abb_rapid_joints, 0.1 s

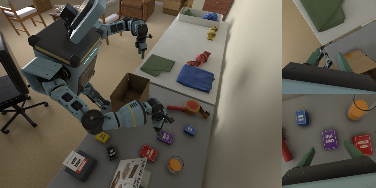R joints 101 30 -83 69 62 -74 53, 685 -236 114, 37 -8 -92, -20 -98 0, 95. L joints 99 62 -62 122 93 -106 95, 409 298 232, 1 0 -100, 58 -81 1, 57. Torso joints 442. Base. Camera 616 -634 905, -13 62 -78, 97 24 3
T_ROB_R: MoveAbsJ [101.3,29.8,-82.7,69.5,62.4,-74.2,53.3], vmax, fine, tool0;
T_ROB_R: g_MoveTo 95.2;
T_ROB_L: MoveAbsJ [99.2,62.2,-62.2,122.1,92.7,-106.5,94.5], vmax, fine, tool0;
T_ROB_L: g_MoveTo 56.8;
Set_torso [441.8];
Set_base [0.0,0.0,0.0];

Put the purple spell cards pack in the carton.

T_ROB_R: MoveAbsJ [98.9,27.6,-82.8,64.3,61.1,-71.1,52.0], vmax, fine, tool0;
T_ROB_L: MoveAbsJ [99.2,62.1,-62.3,121.9,92.7,-106.5,94.5], vmax, fine, tool0;
Set_base [-0.1,0.0,0.0];
